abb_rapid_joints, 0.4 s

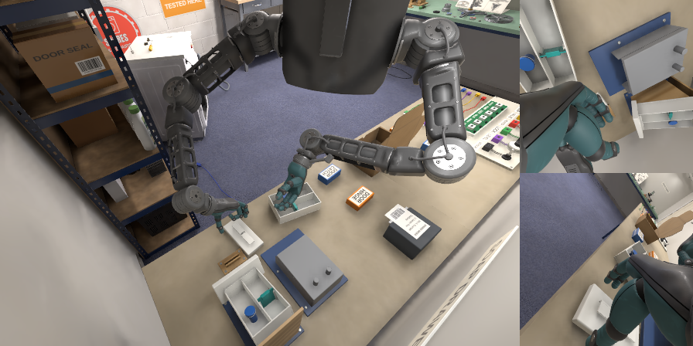R joints 59 42 -90 72 114 -76 -139, 462 -217 838, 12 23 -97, -89 46 0, 86, tips 15 -4 124, 24 97 125, 6 97 125, -10 40 66. L joints 59 21 -109 118 -5 -82 -86, 423 -51 982, 94 -35 3, -4 -2 100, 32, tips 15 -23 125, 24 -70 125, 6 -70 125, -10 -40 66. Torso joints 456. Base. Camera 864 96 1602, -62 -29 -72, -37 93 -6
T_ROB_R: MoveAbsJ [59.3,42.4,-90.3,72.0,114.1,-75.6,-138.7], vmax, fine, tool0;
T_ROB_R: g_MoveTo 86.3;
T_ROB_R: Set_thumb [14.8,-4.0,124.1];
T_ROB_R: Set_index [23.7,97.3,125.5];
T_ROB_R: Set_middle [6.0,97.3,125.2];
T_ROB_R: Set_ring [-9.9,40.4,66.0];
T_ROB_L: MoveAbsJ [59.2,20.8,-108.9,118.4,-5.5,-82.0,-86.0], vmax, fine, tool0;
T_ROB_L: g_MoveTo 32.2;
T_ROB_L: Set_thumb [15.0,-22.9,124.5];
T_ROB_L: Set_index [23.6,-70.1,125.2];
T_ROB_L: Set_middle [6.4,-70.2,125.0];
T_ROB_L: Set_ring [-10.0,-40.2,66.4];
Set_torso [455.7];
Set_base [0.0,0.0,0.0];

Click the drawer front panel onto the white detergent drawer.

T_ROB_R: MoveAbsJ [57.5,39.5,-90.1,67.9,113.5,-74.9,-140.5], vmax, fine, tool0;
T_ROB_R: g_MoveTo 61.6;
T_ROB_R: Set_thumb [14.8,9.9,124.2];
T_ROB_R: Set_index [23.6,85.0,125.5];
T_ROB_R: Set_middle [6.0,84.6,125.2];
T_ROB_R: Set_ring [-10.0,41.1,65.2];
T_ROB_L: g_MoveTo 32.0;
T_ROB_L: Set_thumb [15.1,-23.7,124.0];
T_ROB_L: Set_middle [6.3,-70.2,125.0];
T_ROB_L: Set_ring [-10.0,-40.2,66.5];
Set_base [0.0,0.1,0.0];
